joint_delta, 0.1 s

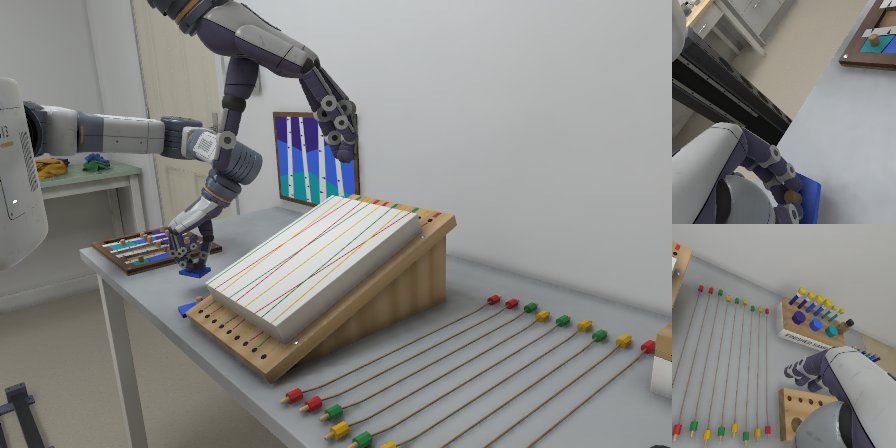R joints -2 115 18 111 102 -62 30, 490 -388 331, 0 0 -100, 100 0 0, 96, tips 15 -12 123, 21 106 124, 4 106 125, -13 107 122, -28 104 102. L joints 79 35 -91 107 114 -99 -110, 366 128 62, 0 0 -100, 100 -7 0, 5, tips 14 -35 125, 24 -57 126, 7 -54 125, -10 -40 64, -22 -39 57. Torso joints 617. Base. Camera 423 -898 397, 21 94 -27, 97 -24 -5

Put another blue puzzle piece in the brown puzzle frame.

R501502501501501499501500 L498590500550506527525495t501497499i499503499m500501500r500500500l500500500 B500500500
